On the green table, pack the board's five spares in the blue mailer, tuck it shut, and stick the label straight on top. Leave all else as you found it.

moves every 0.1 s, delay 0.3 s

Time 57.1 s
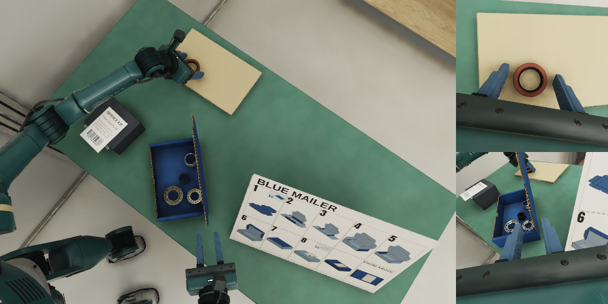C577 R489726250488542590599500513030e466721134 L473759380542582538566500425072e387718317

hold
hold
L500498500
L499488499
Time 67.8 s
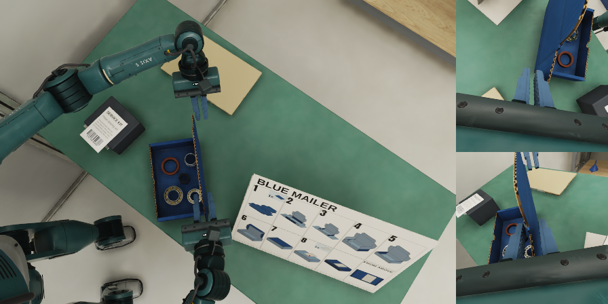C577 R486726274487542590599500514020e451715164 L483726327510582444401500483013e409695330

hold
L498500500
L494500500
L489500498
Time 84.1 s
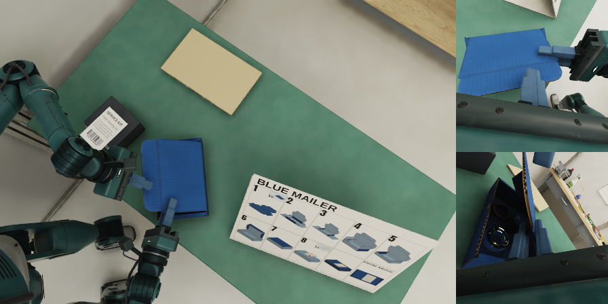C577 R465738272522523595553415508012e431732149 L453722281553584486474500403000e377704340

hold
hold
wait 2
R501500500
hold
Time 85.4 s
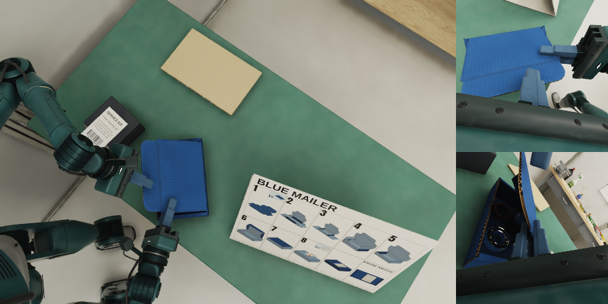C577 R465738272522523595553416508007e432732149 L453723283552584484470500405000e374703340

L495516499
L497517499
L500518500
L502517500
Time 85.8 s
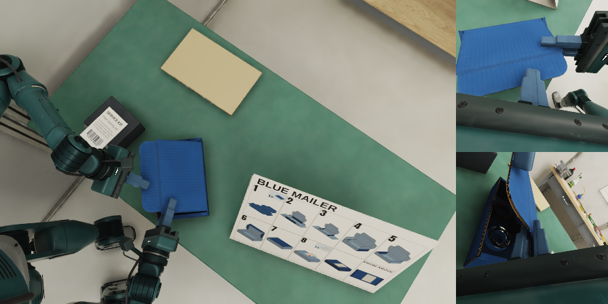C577 R465739272522524595553416509007e432732149 L450728283553583483469500405000e369702342

R500496501 L505515501
L507514501
L509513501
L509511501
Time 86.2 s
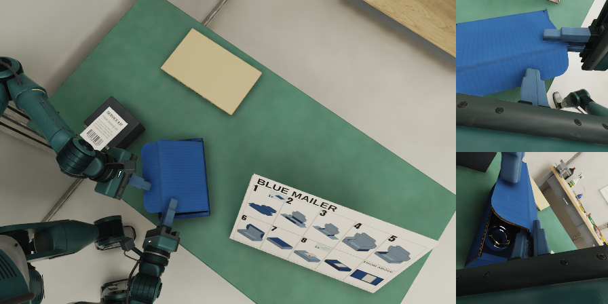C577 R466739272522524595553415509007e432732148 L450733282552584484469501405000e367703341

L510509501
L511509501
L512508501
R496498501502499499500 L511507501
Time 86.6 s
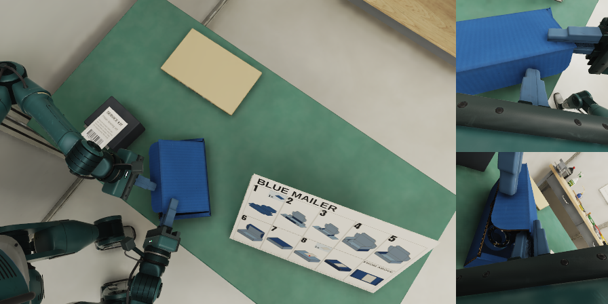C577 R466739272523524594553415509007e432732149 L453738283552584484469501405000e368706339

R494500501502499495500 L506510501
R491503502503499491500 L502513500
R490505502503499489500 L499514499
R491506502503498488500e488507500 L499514499499500500500
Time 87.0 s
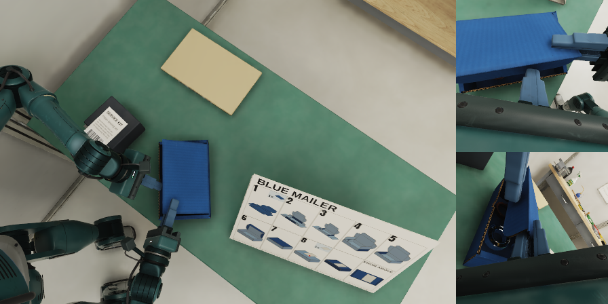C577 R467739272524523594551415508007e431732149 L457740283552584484469501405000e370708338

R492506502503498488500e488506500 L500513499
R492506501502498488500e490505500 L500511499
R493506501502498489500 L499509499
R494507502502498491500 L499507499
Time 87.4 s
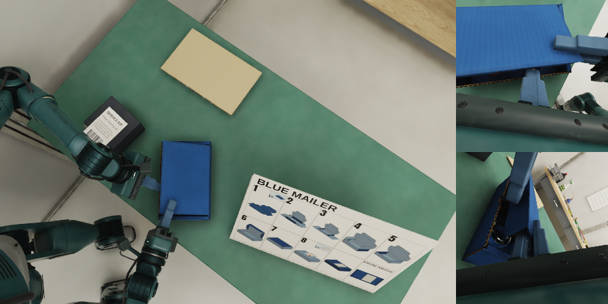C577 R465743272527518595537407506007e426735149 L455745283552584483469500405000e368709338

R494507501501499492500 L499504499
R494506501501499494500 L500502499
R495505501500498496500 L501500498
hold
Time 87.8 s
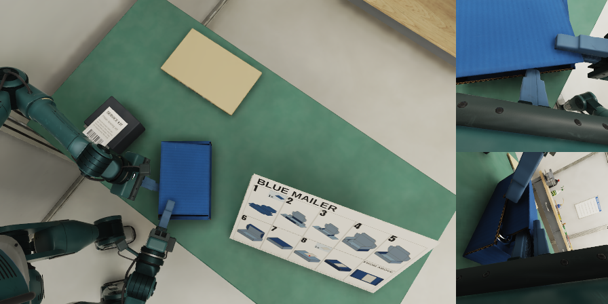C577 R464745272529511595523403504007e422737149 L454748283551584484469500405000e366709337

L502498498
hold
hold
hold
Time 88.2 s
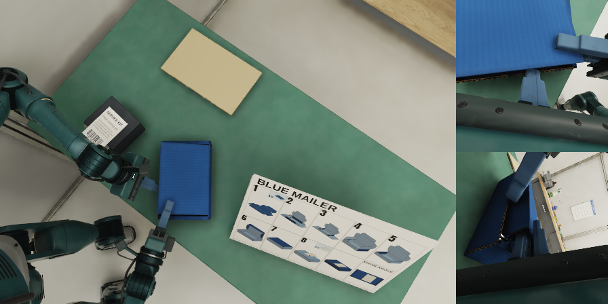C577 R463746272530509595519402504007e422737149 L454749283551584484469500405000e366709337

L495491498
L489482498
L496474502500501499500
L507473508500502500500
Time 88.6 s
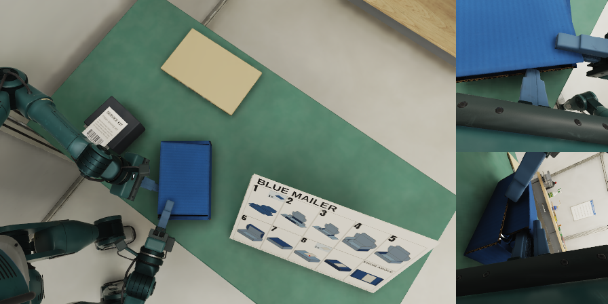C577 R463746272530509595519402504007e422737149 L453749283551585484469500405000e366709337

L523482517500504500500
L534495522500506500500
L539503517
L538507508500502500500
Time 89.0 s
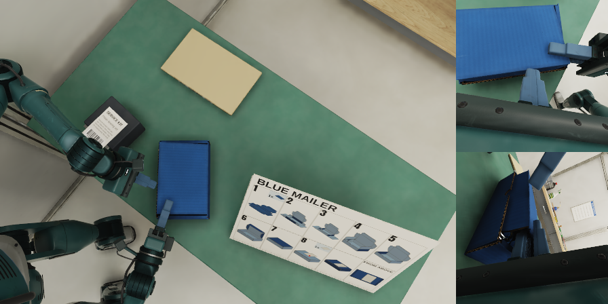C577 R462746272529510595519402504007e422737149 L452740284552584483468500405000e366704340

L532508502
L526508501
L516510501
L508513500
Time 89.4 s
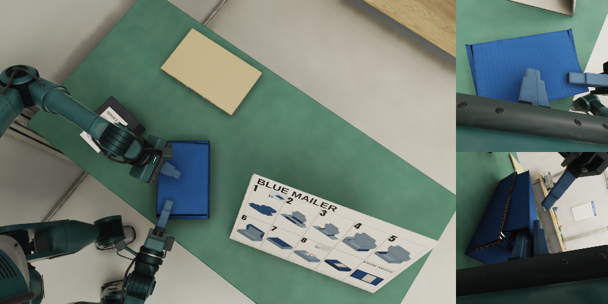C577 R463747272529510595519402504007e422737149 L469740291550584479462500407000e375707338

L503515500
L501514500
L500509500
hold
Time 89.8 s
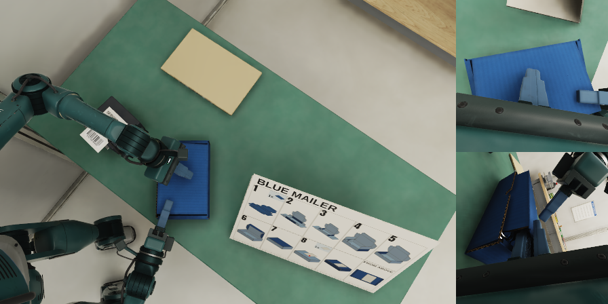C577 R462747272529510595519402504007e422737149 L476745292550584480463500407000e381711334

hold
R502494500501501500507
R504492499501501500513 L499507500
R504494499
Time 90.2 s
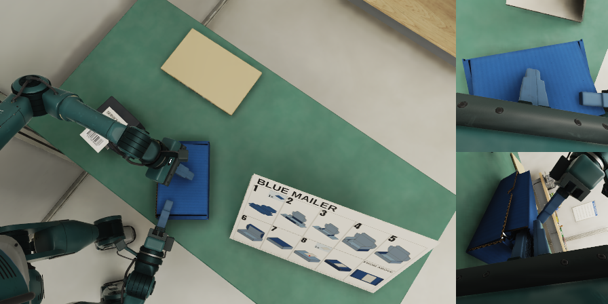C577 R462747272529511595519402505007e422737149 L476746292551584479463500407000e381712334

R504497498e498501499
R504494494
R504492488
R503493482
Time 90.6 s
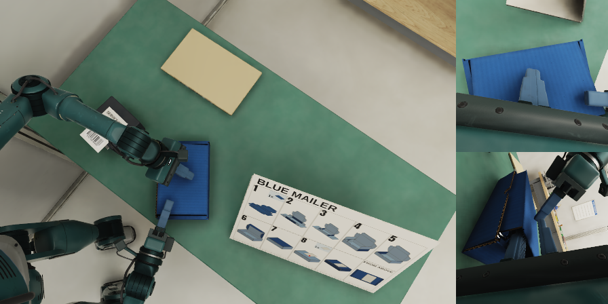C577 R463746272529511595519402505020e422737149 L476746292551583479463500407000e380712334

R502495477
R502497475
R502498475
R501499478 L498510502
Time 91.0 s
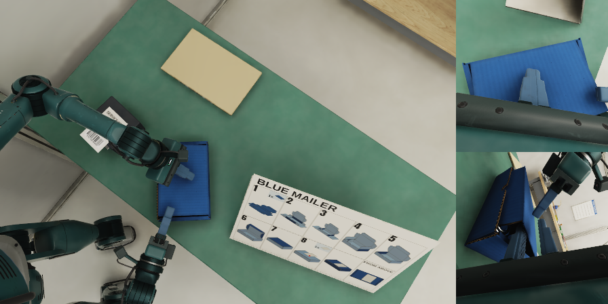C577 R464744266529511595520402505021e421737145 L476746291552583479462500407000e381712334

R500501483 L499509501
R500502491 L499508501
L499509501
L499509501
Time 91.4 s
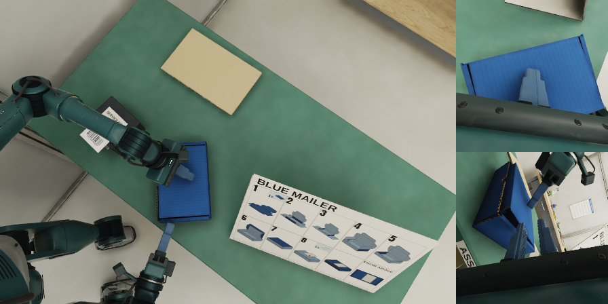C577 R464743256530510595519402504020e422734135 L476748291551584479463500407000e380713334

L499507501
L499508501
hold
hold
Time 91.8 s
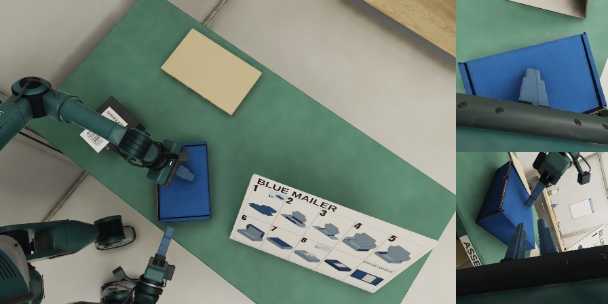C577 R464744255530510595519402504020e422732132 L476750291551583479463500407000e380713333

hold
hold
hold
R501501501
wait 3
R499493504499496502540 L499502501
R496486508498492505540 L499497502
R491482512497489506540 L500492501
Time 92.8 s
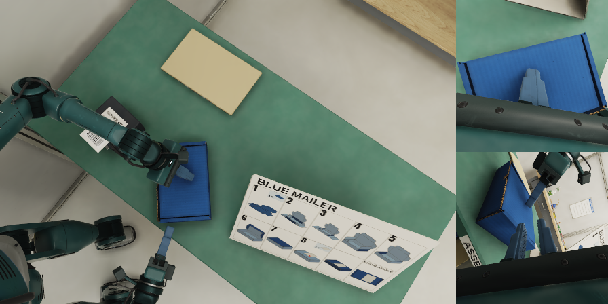C577 R464744255530510595519402504020e422732132 L476750291551583479463500407000e380713333

R484481516496487507540 L500486501500500500526
R476480522495485508538 L499484503500499500500
R468482528495484509500 L498484506
R461485532495485509500 L498484507500498500500
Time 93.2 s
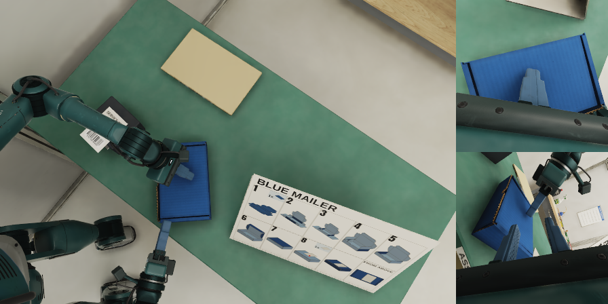C577 R461738259517514598525404510046e432726132 L476748292550584480463500407000e380713334

R457488534496486508500 L498483508
R455491534497488507500 L498484509500498500500
R456494533497489506500 L498485509500498500500
R455496532497490505500 L498487508500498500500
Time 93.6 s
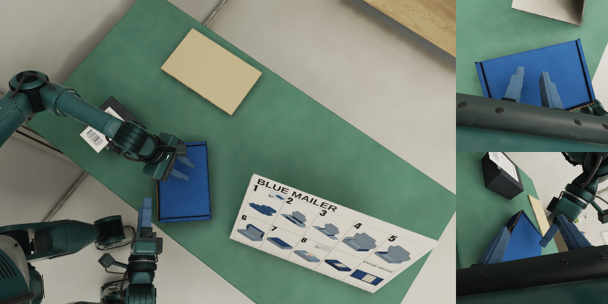C577 R447730272493522597534409523080e448715141 L475740294551584481465500406026e380710336

R456497532497491505500 L498487508500498500500
R456498532498491505500 L498488509500498500500
R458499531498492504500 L498489508500498500500
R462500527498494503500 L498491506
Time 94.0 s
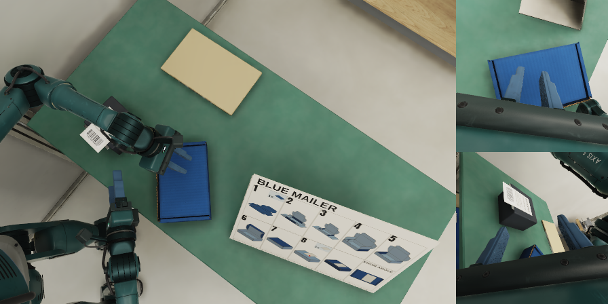C577 R428728286475524594537413532080e450716158 L474734298551584482468500405026e380707338

R468500523498495503500 L498492505500499500500
R476500517499496502500 L499493504500499500500
R482500512499497502500 L499494504500499500500
R490501506
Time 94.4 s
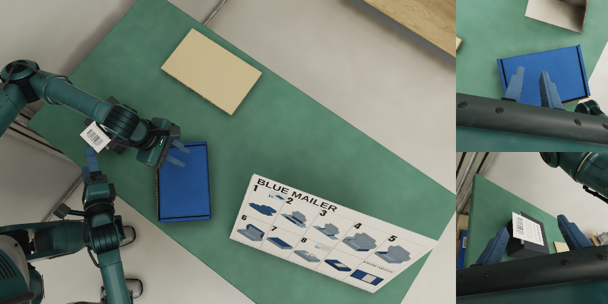C577 R410728299464525590539417539080e446718175 L473729301552584483470500405026e379704339

R497500502
hold
hold
L500499500
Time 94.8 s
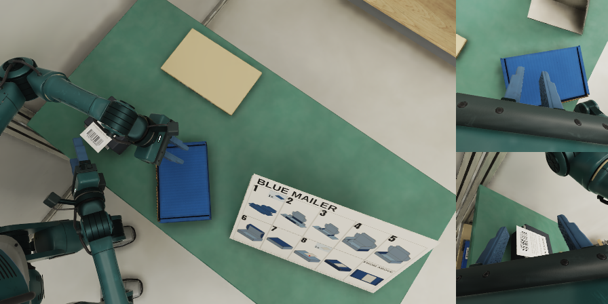C577 R404728304460526588539418542080e444718183 L472727302552584484471500404026e378702340

hold
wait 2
Re504495500
Re510487502
Re515481504
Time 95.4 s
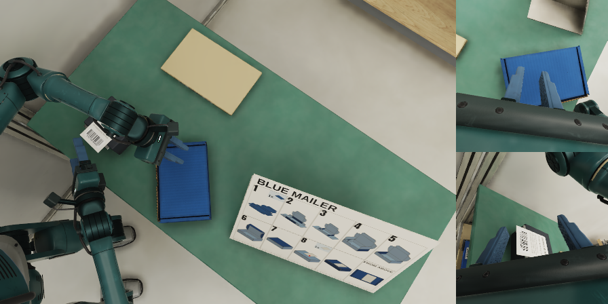C577 R404728304460526588539418542080e444718183 L473727302552584484471500404026e378702340

Re515479505
R499501499501499499460e512482504
R498504499503499497460e506490502 L500500500
R498507500506499495460e501498501
